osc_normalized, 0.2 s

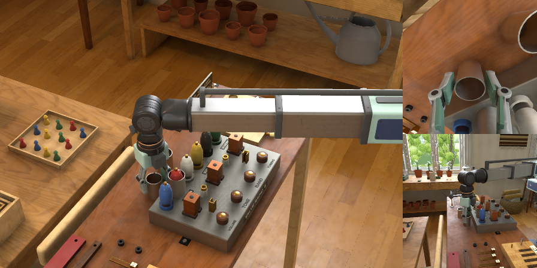R 787 334 42, -1 0 -100, -50 -87 0, 50. Base. Camera 132 1300 1204, 36 -67 -65, -89 -46 -1

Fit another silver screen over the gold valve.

[0.000, 0.000, 0.000, 0.000, 0.000, 0.000, 0.24, 0.000, 0.000, 0.000]
